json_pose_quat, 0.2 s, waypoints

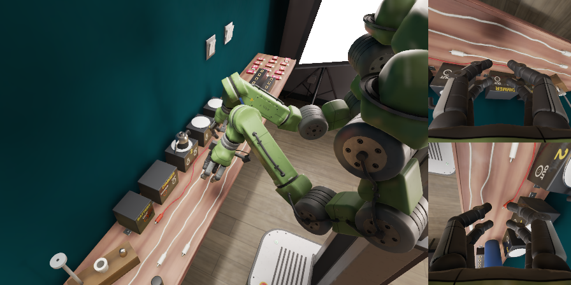R 490 -85 116, 18 -15 -97, 96 22 15, 25, tips 18 -21 147, 18 20 146, -18 20 146, -18 -20 146. L 454 118 110, 36 18 -91, -31 95 7, 25, tips 18 21 147, 18 -20 147, -18 -21 147, -18 21 147. Base. Camera 214 621 766, 30 -67 -68, -91 -42 2
{"right": {"position": [0.490, -0.085, 0.116], "rotation": [0.117, 0.625, 0.772, 0.000], "gripper": 0.025, "thumb": [0.018, -0.021, 0.147], "index": [0.018, 0.020, 0.146], "middle": [-0.018, 0.020, 0.146], "ring": [-0.018, -0.020, 0.146]}, "left": {"position": [0.454, 0.118, 0.110], "rotation": [0.196, -0.145, 0.968, 0.065], "gripper": 0.025, "thumb": [0.018, 0.021, 0.147], "index": [0.018, -0.020, 0.147], "middle": [-0.018, -0.021, 0.147], "ring": [-0.018, 0.021, 0.147]}, "base": [0.000, 0.000, 0.000]}

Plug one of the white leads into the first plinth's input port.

{"right": {"position": [0.502, -0.028, 0.098], "rotation": [0.075, 0.655, 0.752, 0.006], "gripper": 0.026, "index": [0.018, 0.021, 0.147], "ring": [-0.018, -0.021, 0.146]}, "left": {"position": [0.459, 0.158, 0.119], "rotation": [0.225, -0.253, 0.940, 0.049], "thumb": [0.018, 0.021, 0.146]}}
